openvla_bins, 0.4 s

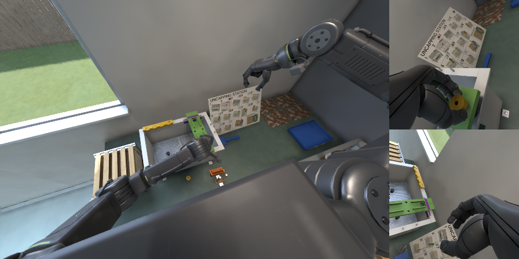R 215 -163 482, 0 54 84, -81 -49 31, 27, tips 12 19 104, 20 59 105, 5 59 105, -8 34 56, -18 33 50. L 67 91 651, 3 53 85, -36 80 -49, 20, tips 13 -21 104, 20 -53 105, 5 -54 105, -9 -35 47, -18 -34 43. Base. Head -19 57. Camera 865, 0 -54 -84

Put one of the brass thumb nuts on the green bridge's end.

128 128 128 128 128 128 87 128 128 128 128 128 128 128 128 128 128 128 128 128 128 128 128 131 132 128 128 128 16 128 128 128 128 128 128 128 128 128 128 128 128 128 128 128 128 128 128 128 128
